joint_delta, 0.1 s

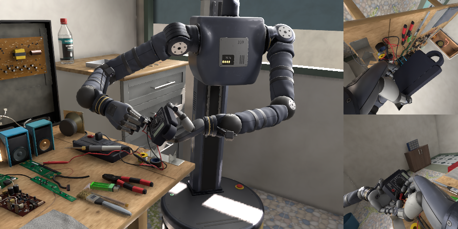R joints -34 57 33 101 135 -57 -17, 408 -385 857, 7 88 -46, 98 2 19, 14, tips 17 27 107, 17 68 107, 6 44 75, -10 40 66, -21 39 59. L joints 41 -11 -66 66 117 -32 94, 419 -352 874, -12 -79 60, 2 60 80, 77, tips 16 -2 126, 21 -95 126, 4 -93 125, -13 -91 121, -27 -91 109. Torso joints 575. Camera 1251 -515 1170, -92 22 -32, 22 98 2

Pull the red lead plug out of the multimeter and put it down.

R500499499501499501500501t500499500i500500500m500500500r500500500l499500499 L500500500501500500499485t502445490i500527501m500522497r500502500l500500500
